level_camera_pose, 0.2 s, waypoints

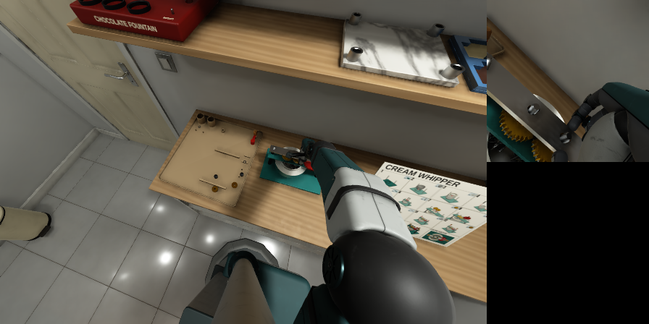R 252 627 343, 0 100 -4, 30 4 95, 18, tips 18 24 108, 18 67 108, 6 45 63. Base. Head 107 63. Camera 776, 0 89 45, 100 0 0
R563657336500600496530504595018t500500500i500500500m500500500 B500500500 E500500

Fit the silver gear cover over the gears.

R563657336500600496530504595002t501510496i501492496 E499500
